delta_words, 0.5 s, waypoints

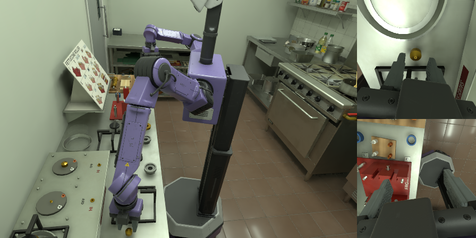R -142 523 1409, 0 100 0, 91 0 42, 94. L -107 723 422, 1 100 0, -99 1 10, 40. Base. Camera 771, 5 55 83, 100 -9 0

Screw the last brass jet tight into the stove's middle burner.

R away 1 L right 1 down 33 tipleft 1 B500500500
